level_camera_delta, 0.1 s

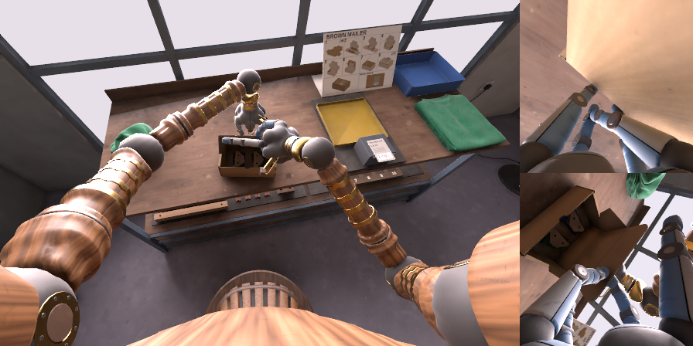R -3 618 523, -53 54 65, 0 -77 64, 0, tips 0 -7 177, 128 0 172, 0 9 178, -115 0 177. L -38 781 663, 0 100 0, 0 0 -100, 0, tips 0 -27 161, 32 -5 190, -1 -37 190, -32 -4 190. Base. Head -2 59. Camera 862, 0 86 52, 100 0 0

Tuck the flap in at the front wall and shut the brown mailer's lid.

R500506494512500500500t500525480i502500499m500461467r500500500 L500500500500500500500t500496497i499500500m500503500r500500500 B500500500
